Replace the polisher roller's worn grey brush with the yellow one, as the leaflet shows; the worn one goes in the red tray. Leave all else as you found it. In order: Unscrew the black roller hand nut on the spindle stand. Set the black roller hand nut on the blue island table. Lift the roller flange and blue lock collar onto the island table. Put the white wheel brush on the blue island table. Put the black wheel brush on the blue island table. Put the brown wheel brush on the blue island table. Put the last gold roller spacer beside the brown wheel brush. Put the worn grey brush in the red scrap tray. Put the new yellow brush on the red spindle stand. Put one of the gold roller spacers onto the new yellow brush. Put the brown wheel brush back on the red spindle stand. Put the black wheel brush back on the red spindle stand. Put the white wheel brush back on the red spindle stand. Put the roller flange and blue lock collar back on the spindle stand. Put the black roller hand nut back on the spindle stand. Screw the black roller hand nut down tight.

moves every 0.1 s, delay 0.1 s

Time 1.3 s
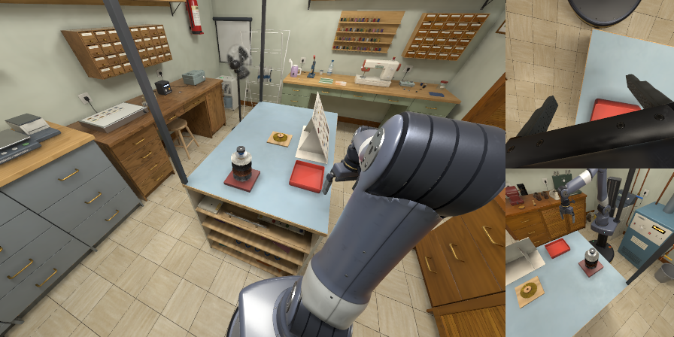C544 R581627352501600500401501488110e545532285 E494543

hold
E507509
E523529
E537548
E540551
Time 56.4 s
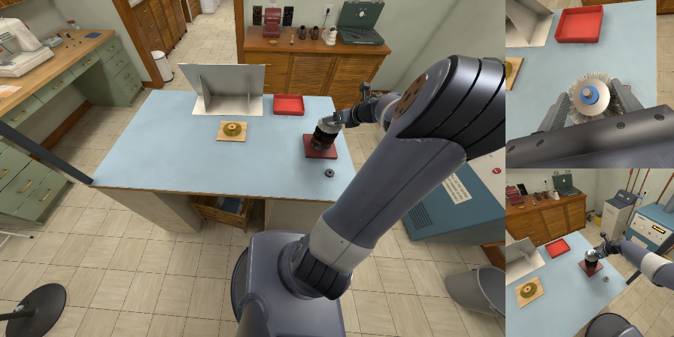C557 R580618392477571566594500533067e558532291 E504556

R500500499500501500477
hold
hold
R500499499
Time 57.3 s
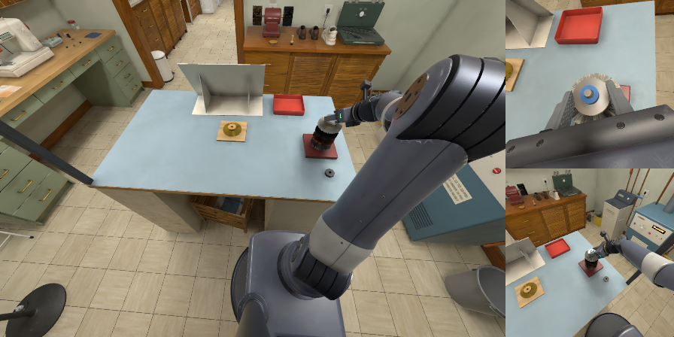C557 R580614392477571567595500532051e556531289 E504556

R499462501
R493464506501499500500
R485475511
R476500518500498500500
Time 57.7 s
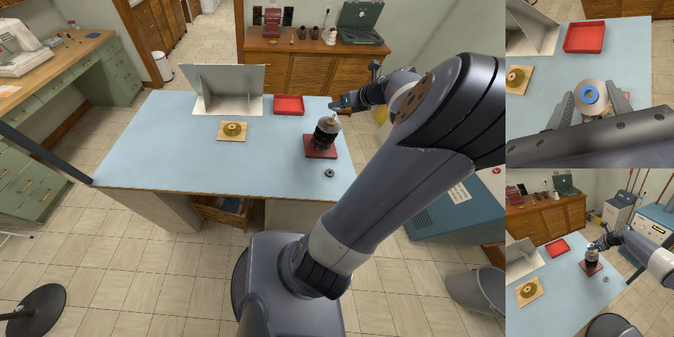C557 R578601394477571567595500533051e554530286 E504556

R469522524
R467533527500498500500
R467533526501498500500
R467533526501498500500
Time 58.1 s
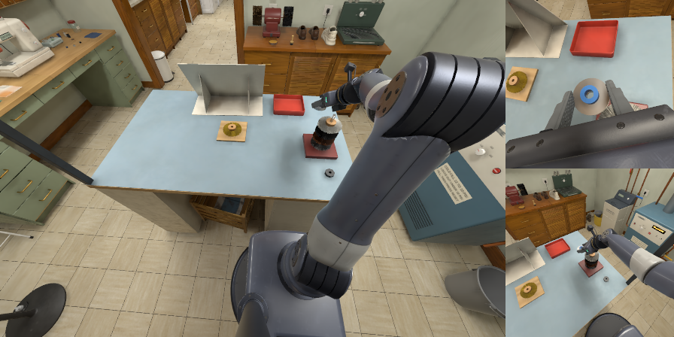C557 R565610405475571566593500536051e552532293 E504556

R467532526500498500500
R467532526500497500500
R467532525
R467533526501498500500
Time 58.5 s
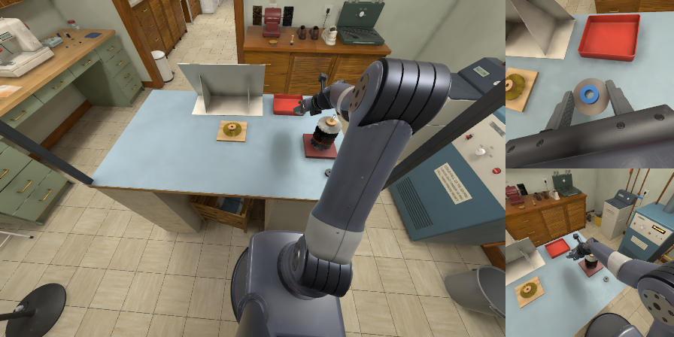C557 R548626418473571565592500539051e549541310 E504556

R467533526501498500500
R467533525500498500500
R467532525500498501500
R468531525501498501500
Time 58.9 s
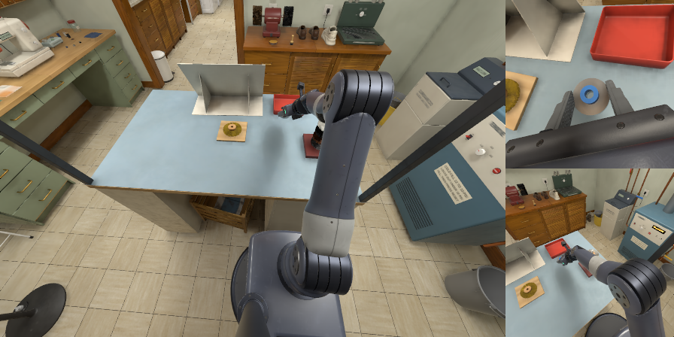C557 R534641430470571564591500542051e544552323 E504556

R470531524501498500500
R478529518
R487527510500499500500
R494522504
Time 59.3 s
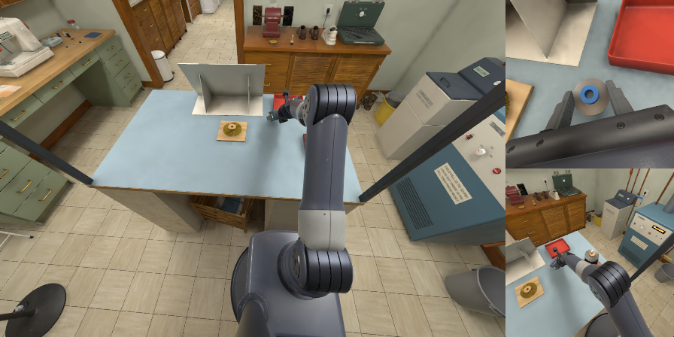C557 R523655438469571563590500544051e540563333 E504556

R499517501
R501510499
R501506498
hold
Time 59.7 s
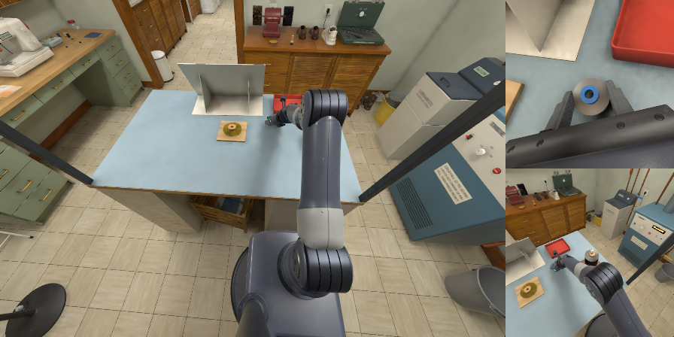C557 R523660438469571563590500544051e539566335 E504556

R501500499
hold
hold
R501500499500500500514
hold
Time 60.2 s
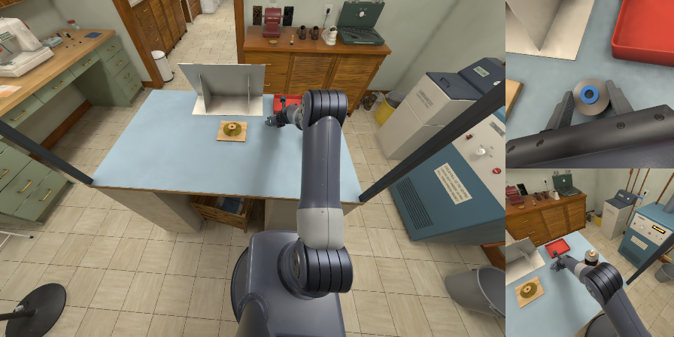C557 R523660438469571563590500545051e539566335 E504556

hold
hold
hold
hold
R502485498
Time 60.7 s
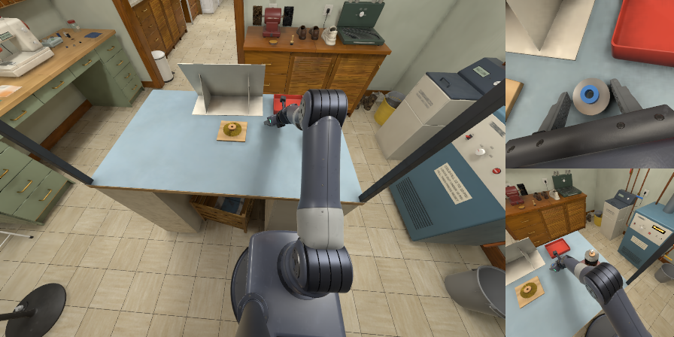C557 R523660438469571563589500545064e539566335 E504556

R505470496
R512459489500501500500
R520457481500501500493
R528460474500502500500
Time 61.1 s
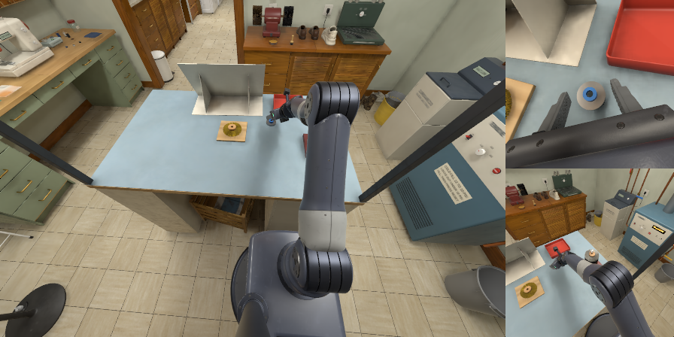C557 R527647435470571564590499544065e541559330 E504556

R533468469
R534470468500502501500
R534470468500502501500
R534470468500502500500
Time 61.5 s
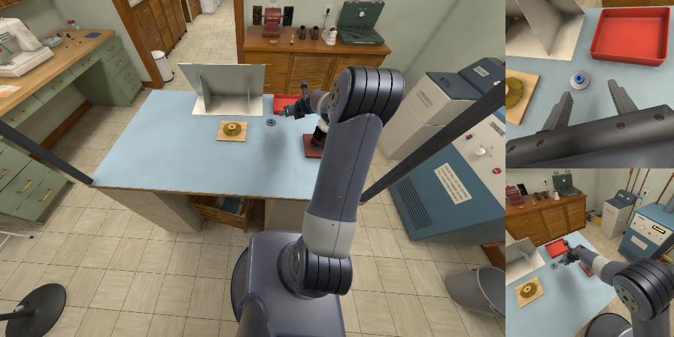C557 R541633422471570565591500541058e546546317 E504556

R535469467500502500500
R535469467500502500500
R535470468
R535470468499502500500
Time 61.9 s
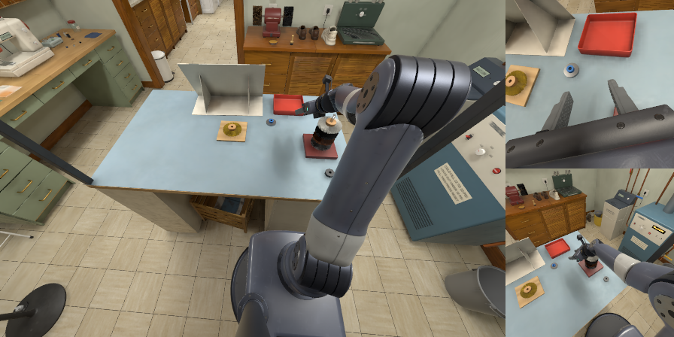C557 R556620408473570566593500538058e550536302 E504556

R535470468499502500500
R534470469500502500500
R535471468500502500500
R535477468500502500500
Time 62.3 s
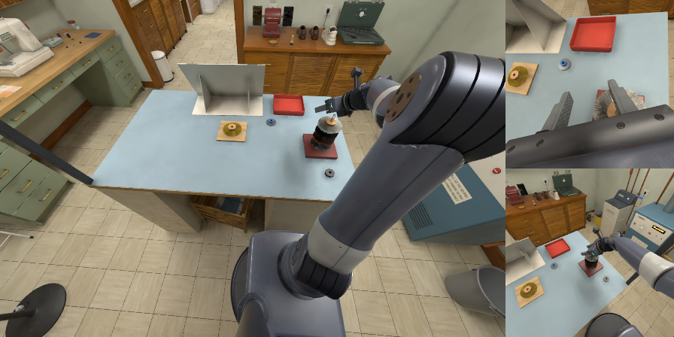C557 R571607394475570566594500535058e552530288 E504556

R534487469500502500500
R523507479
R510523491
R503520498
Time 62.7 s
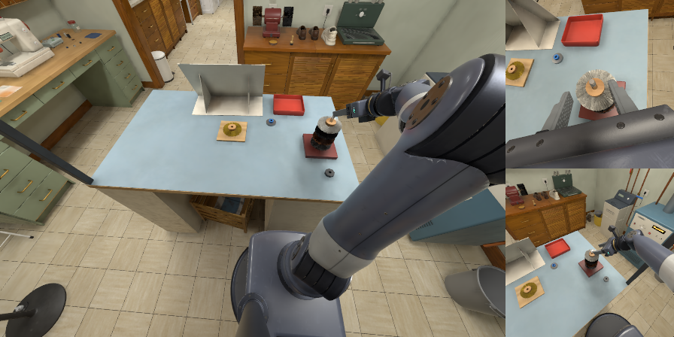C557 R583607383476570567594500533058e554528282 E504556

hold
hold
hold
R498507506500500499495
R496515512
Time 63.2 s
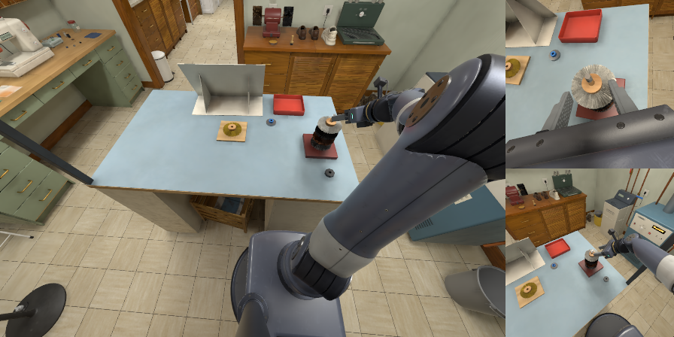C557 R583609383477571567594500533058e555529284 E504556

R495519514
R495518514
R495517513
R496515510
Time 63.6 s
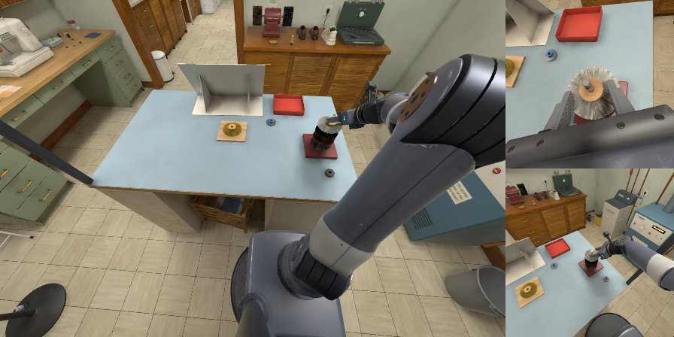C557 R581617390477571567594500533053e557532291 E504556

R498508505500501500500
hold
R500499499
R500499499500500500478
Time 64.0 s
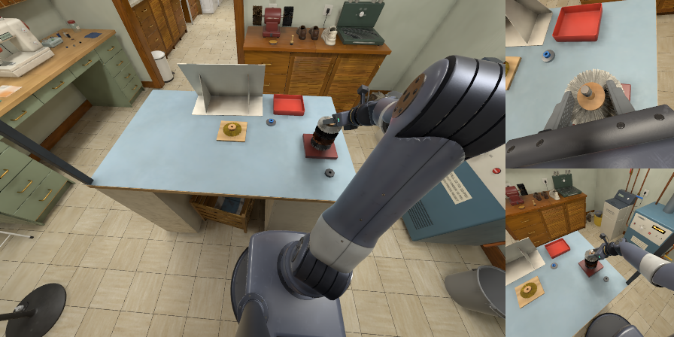C557 R580620392477571567595500532053e558533292 E504556

hold
hold
hold
hold
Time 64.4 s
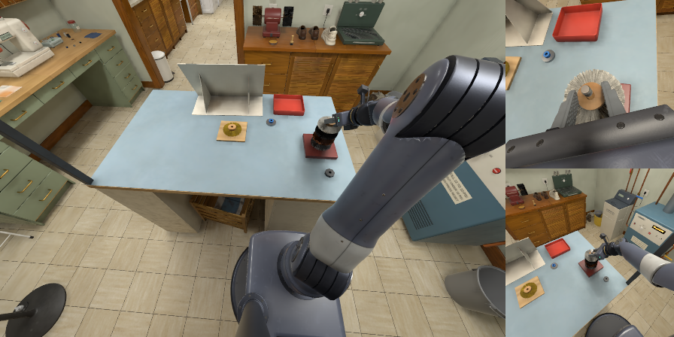C557 R580620392477571567595500532038e558533292 E504556

hold
R500486500500500500490
R500471500
R500458499
R500451500
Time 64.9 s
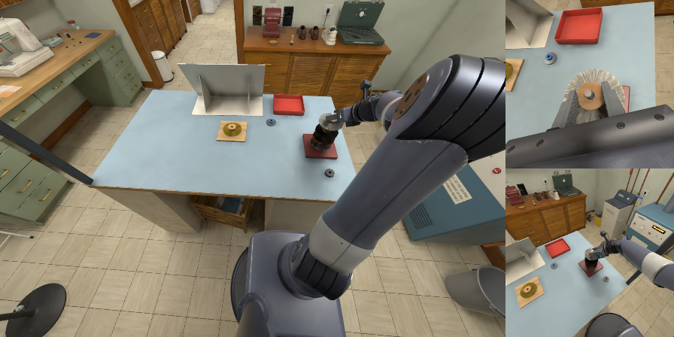C557 R580612392477571567595500532038e555530288 E504556

R499448500500499500500
R495454498500498500500
R481481493500493501500
R466510488501488501500
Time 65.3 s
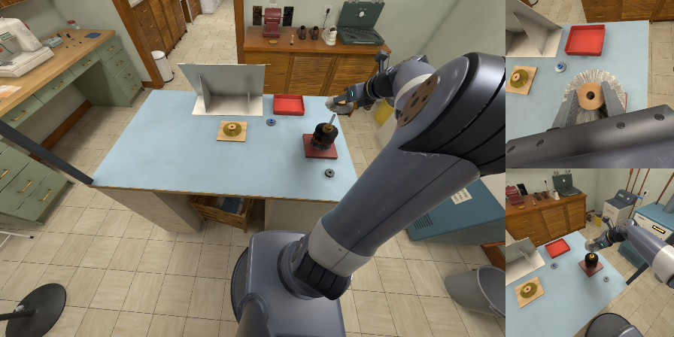C557 R578592391476571566594499535038e552528282 E504556

R460527486501487500500
R460531485500486500500
R461532485500486500500
R461533485500486500500
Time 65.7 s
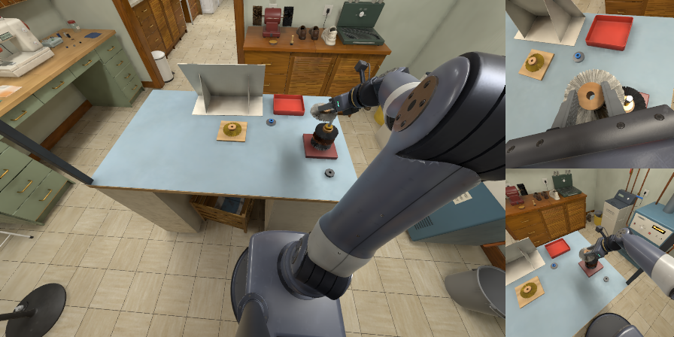C557 R561604385463571560585499553038e549527282 E504556

R461532485500486500500
R461532485499486501500
R461533484499486501500
R461533484500486500500
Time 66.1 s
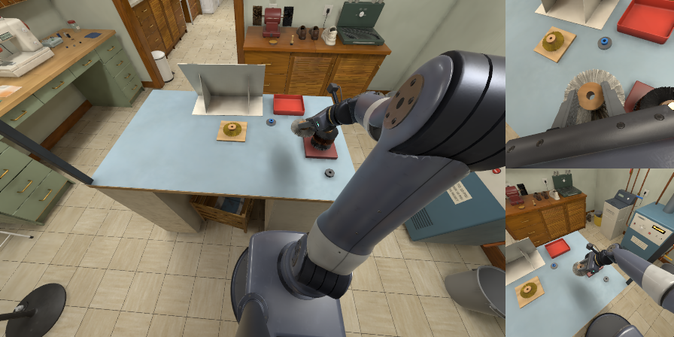C557 R546617380452571552573500568038e548528285 E504556

R462532485500487500500
R462532484500487500500
R462532484500486500500
R464534485500487500500
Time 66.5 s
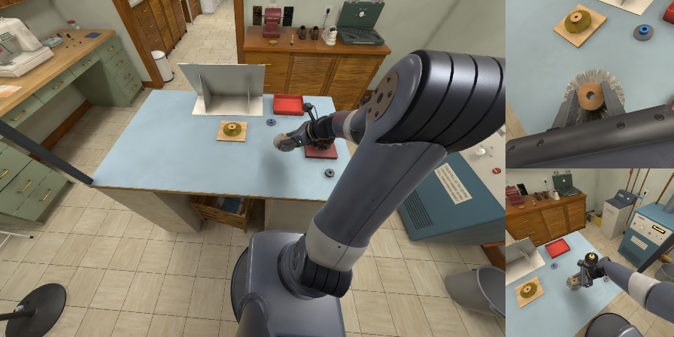C557 R526633372442571539555500583038e546531294 E504556

R473538489500490501500
R483541492500494501500
R493535496500497500500
R499525498
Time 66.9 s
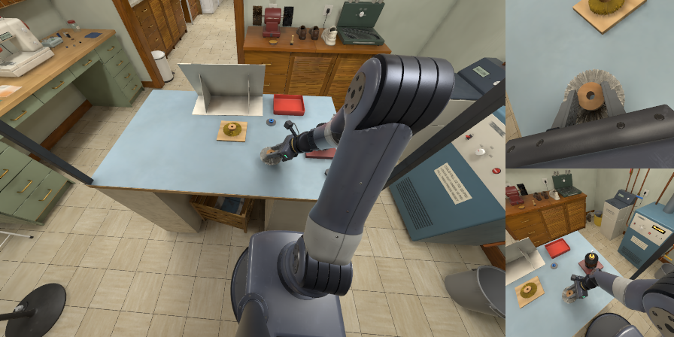C557 R516650368436571531544500590038e546538307 E504556

R501514499
R501507499
R500502499
R500500499
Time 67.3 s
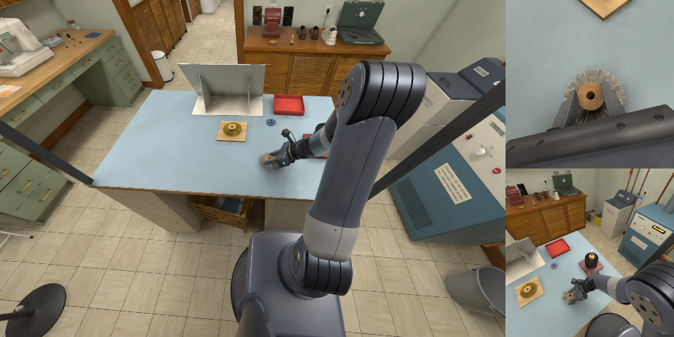C557 R516656368436571531543500590038e547541310 E504556

hold
hold
hold
R500500499
R500502499
R500499499
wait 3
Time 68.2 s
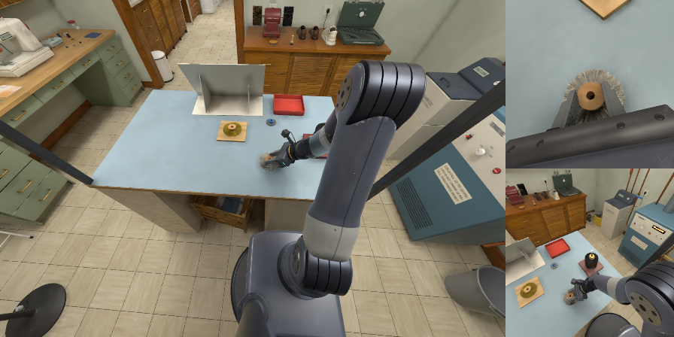C557 R516656368437571531544500590038e546541311 E504556

hold
hold
R501500500500500500514
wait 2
R500499499
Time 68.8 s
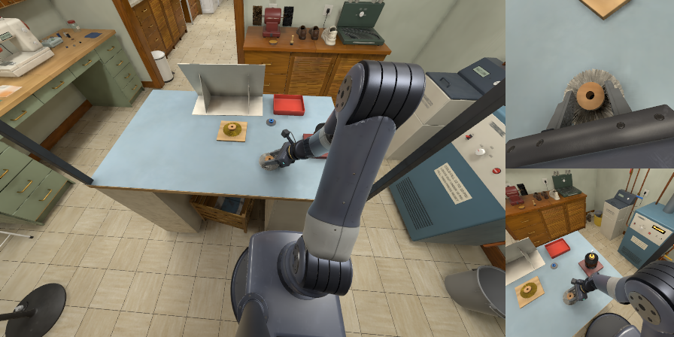C557 R516657368436571531544500590052e547541311 E504556

hold
hold
R501497499
R504486500500501500500
R510473502500503500506
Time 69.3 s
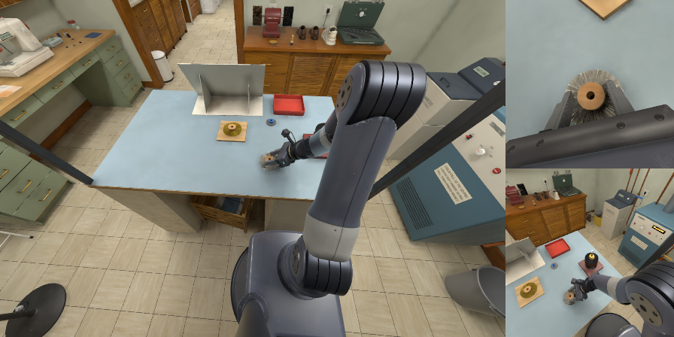C557 R516655368437571531544500590052e546541310 E504556

R523467505500508500500
R535465508500512500500
R541465509500514500500
R543466509500514500500
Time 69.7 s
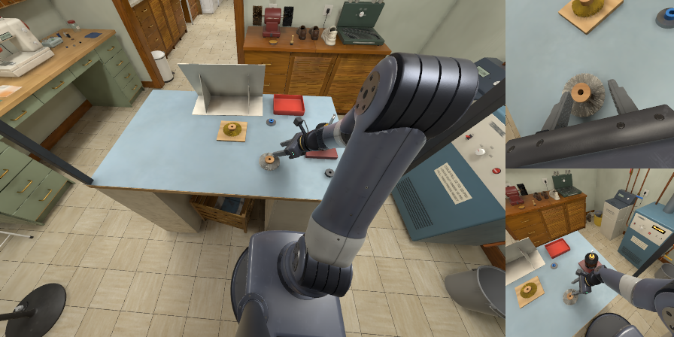C557 R528641371441571539556500583058e548534299 E504556

R544467510500514500500
R543467510500514500500
R543467510501515500500
R543467509501515500500
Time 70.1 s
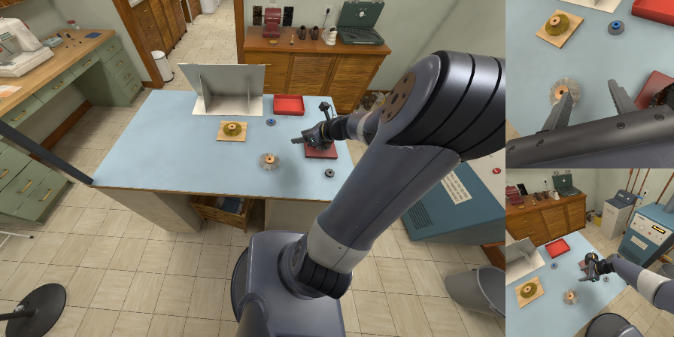C557 R549624376453571553575500567058e550529286 E504556

R543467509500514500500
R543466509500514500500
R544468509500515500500
R544473509500515500500
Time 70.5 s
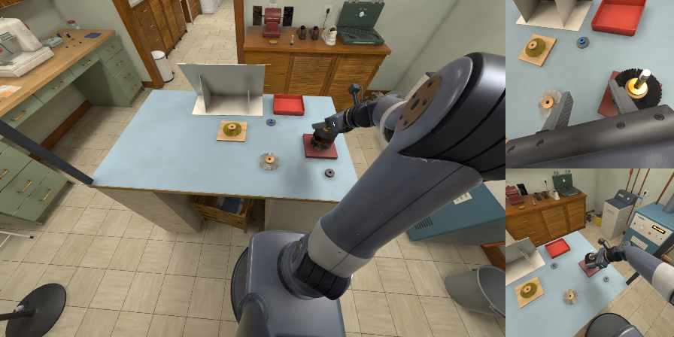C557 R569610380465571562588500548058e551527281 E504556

R541493508500513499500
R536514507500512499500
R522527505500508500500
R508530501
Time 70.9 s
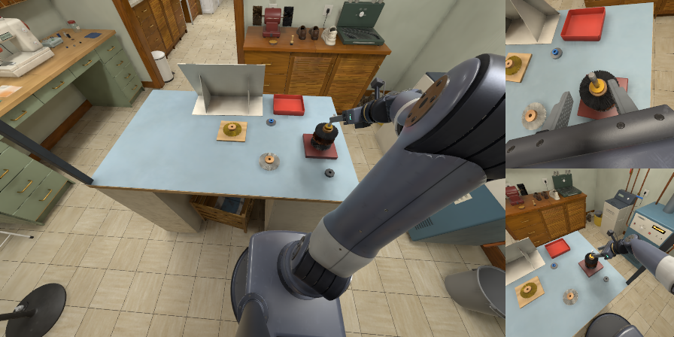C557 R583611383476571566594500534058e554529283 E504556

R501520499
hold
hold
hold
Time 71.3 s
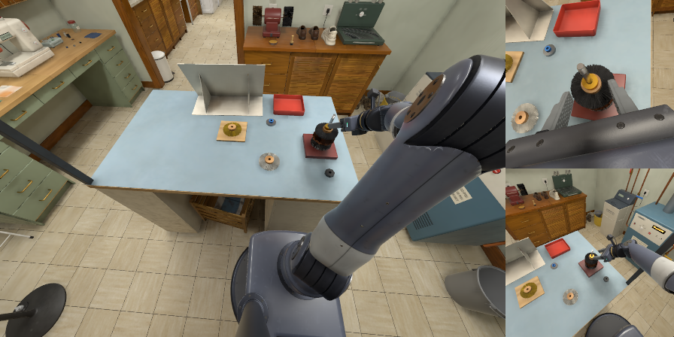C557 R584618383477571567594500533058e557530286 E504556

R498507505500500500495
R496515511
R495519515
R495519514
R495517513
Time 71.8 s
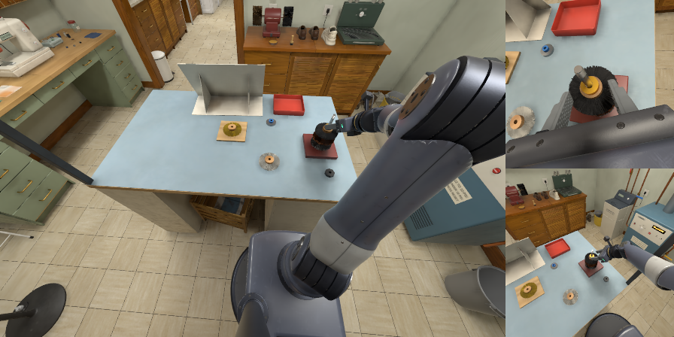C557 R582624387477571567594500533058e559533291 E504556

R496514511
R498508505
hold
R500499499
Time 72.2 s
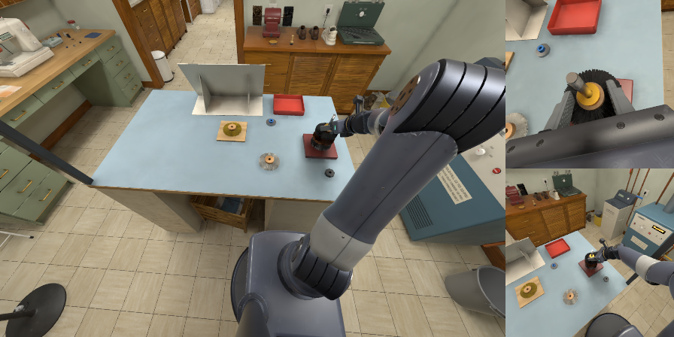C557 R581630392477571567594500533053e561535297 E504556

R500499500500500500478
hold
hold
R500499499
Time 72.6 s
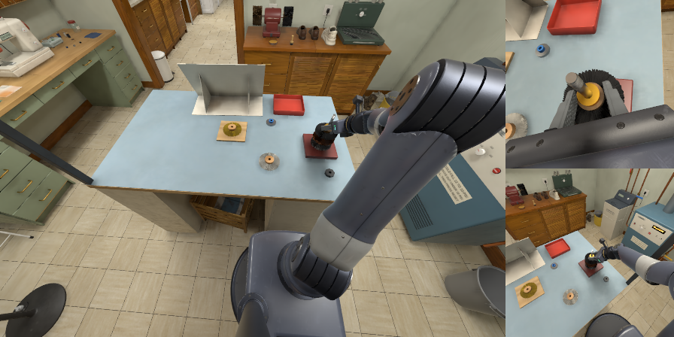C557 R581630392476571567594500533039e561535297 E504556

hold
hold
R500485499500500500490
R500469499
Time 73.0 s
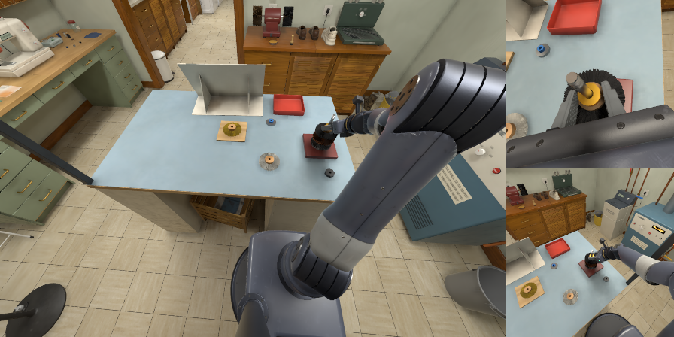C557 R580627392476571567594500533038e560535295 E504556

R500456499
R500449500
R500446500
R500446500
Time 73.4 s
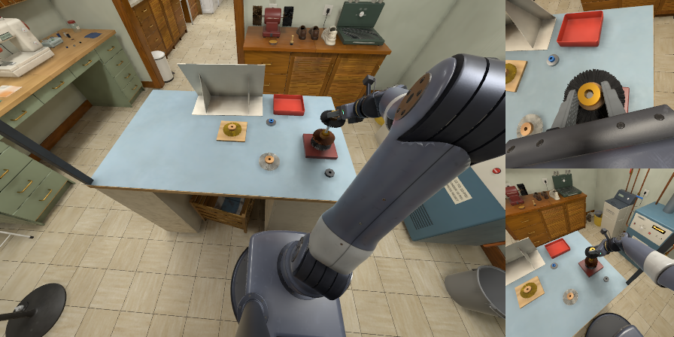C557 R581609392477571567595500533038e556531289 E504556

R498447501
R494453502501499500500
R482486506501497500500
R470520510500496500500
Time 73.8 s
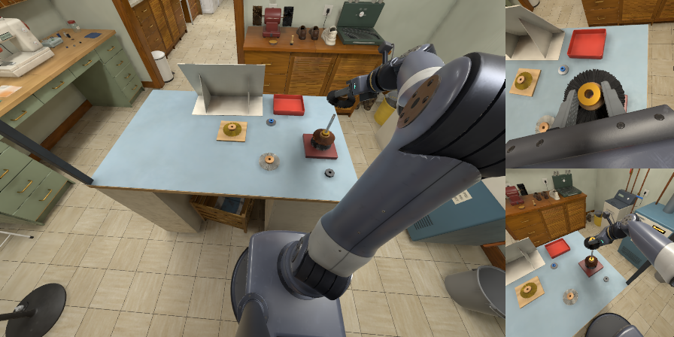C557 R578589393477571567594500533038e552528283 E504556

R464537512500495500500
R464539511500495500500
R466539511500496500500
R466539510500496500500
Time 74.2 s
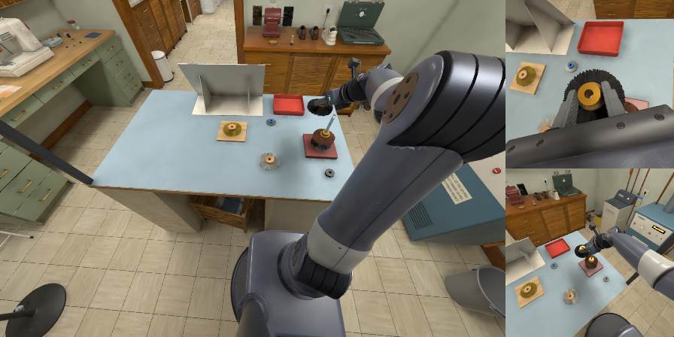C557 R563605398472571564592500540038e551530288 E504556

R466539510500495500500
R466539510501495500500
R467538510501496500500
R467538510500496500500
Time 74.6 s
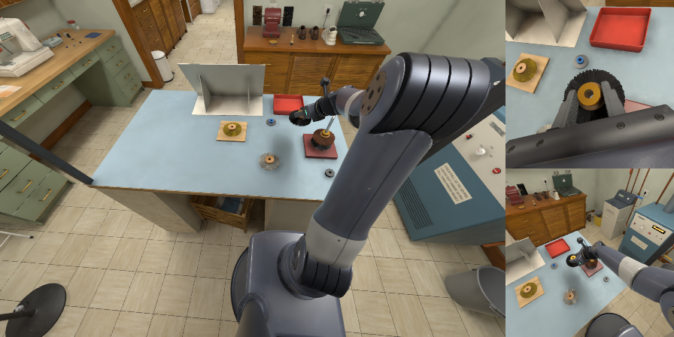C557 R548622403468571563589499546038e549533297 E504556

R467539510500495500500
R468539510500495500500
R475542508500497500500
R483544504500498501500
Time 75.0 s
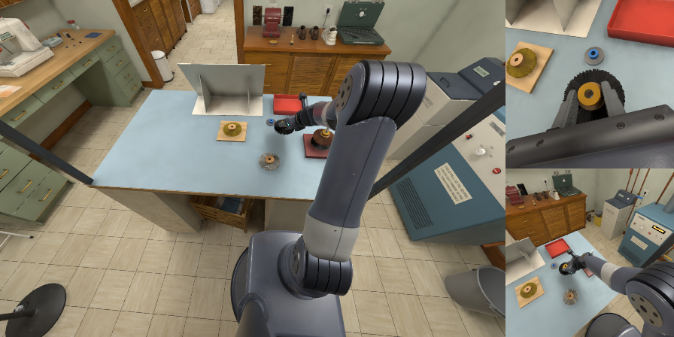C557 R533643409463571560585500553038e546543313 E504556

R493538501
R498527499
R500515498
R501507499
